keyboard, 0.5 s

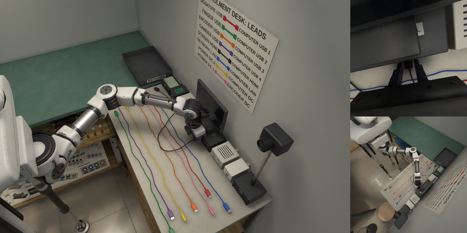R 108 944 694, 16 98 8, 45 0 -90, 30. Base. Camera 976, 0 75 66, 100 -1 0

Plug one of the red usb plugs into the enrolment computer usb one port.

> a9 r36 s31 e9 x3
